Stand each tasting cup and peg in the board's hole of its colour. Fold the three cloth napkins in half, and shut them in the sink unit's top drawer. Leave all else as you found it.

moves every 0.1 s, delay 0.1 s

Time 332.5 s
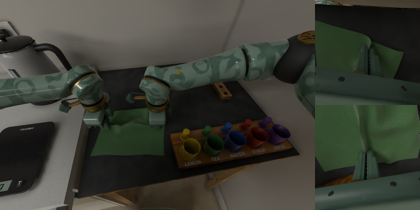C550 R501609315500600499500501600002e569532307 L454609315500600499500501600002e388547285 E500550

R500482500 L500482500
R500482500 L500482500
R500482500 L500482499
R500482499 L501482499
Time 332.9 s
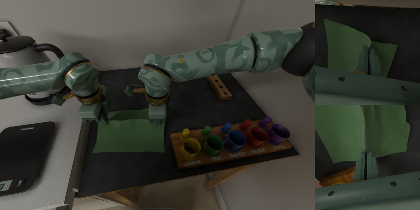C550 R501601316500600499500501600002e570527307 L454601316500600499500501600002e388543286 E500550

R500482499 L501483500
R500483500 L500483500
R500483500 L500482500
R501482500 L501482500
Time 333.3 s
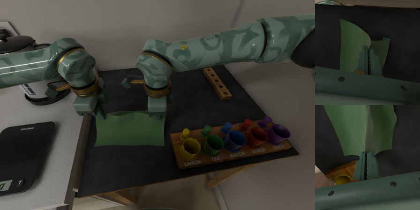C550 R501593315500600499500501600002e570522306 L454593316500600499500501600002e388539286 E500550

R501482501 L501482500
R502483501 L502482501
R502483502 L503483502
R502482502 L503483502
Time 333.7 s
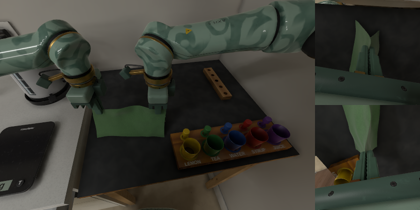C550 R502584316500600499500501600002e572516305 L454584316500600499500501600002e389533287 E500550

R503482502 L503483503
R504483503 L504483503
R505484504 L505483504
R506484505 L505484505
